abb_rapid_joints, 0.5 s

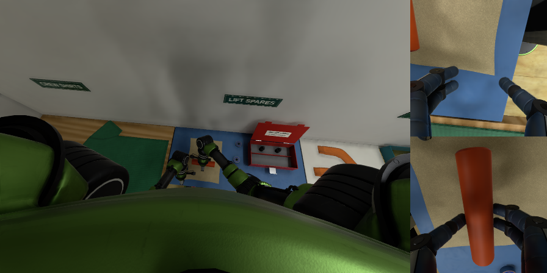R joints -43 2 76 28 -107 46, 285 36 69, 0 0 -100, 100 -3 0, 33, tips 0 -24 144, 12 26 146, -12 26 146. L joints -20 -26 98 11 -107 19, 197 160 53, 6 0 -100, -100 3 -6, 59, tips 0 39 146, 12 -37 146, -12 -37 146. Torso joints 833. Base. Camera 89 6 1014, 39 4 -92, 10 -100 0
T_ROB_R: MoveAbsJ [-42.8,1.5,76.4,28.0,-106.7,45.8], vmax, fine, tool0;
T_ROB_R: g_MoveTo 33.3;
T_ROB_R: Set_thumb [0.0,-24.3,143.6];
T_ROB_R: Set_index [11.5,26.1,146.3];
T_ROB_R: Set_middle [-11.5,26.0,146.1];
T_ROB_L: MoveAbsJ [-20.0,-25.6,97.8,11.4,-107.3,18.5], vmax, fine, tool0;
T_ROB_L: g_MoveTo 58.8;
T_ROB_L: Set_thumb [0.0,38.8,145.5];
T_ROB_L: Set_index [11.5,-37.0,146.4];
T_ROB_L: Set_middle [-11.5,-37.0,146.4];
Set_torso [832.8];
Set_base [0.0,0.0,0.0];

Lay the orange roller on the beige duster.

T_ROB_R: MoveAbsJ [-42.3,4.2,66.5,27.2,-100.2,42.4], vmax, fine, tool0;
T_ROB_R: g_MoveTo 18.6;
T_ROB_R: Set_thumb [0.0,0.7,134.6];
T_ROB_R: Set_index [11.5,0.8,136.8];
T_ROB_R: Set_middle [-11.5,1.3,137.1];
T_ROB_L: g_MoveTo 58.9;
T_ROB_L: Set_thumb [0.0,38.8,145.1];
T_ROB_L: Set_index [11.5,-37.4,146.5];
T_ROB_L: Set_middle [-11.5,-37.4,146.5];
Set_base [-0.1,-0.1,0.0];
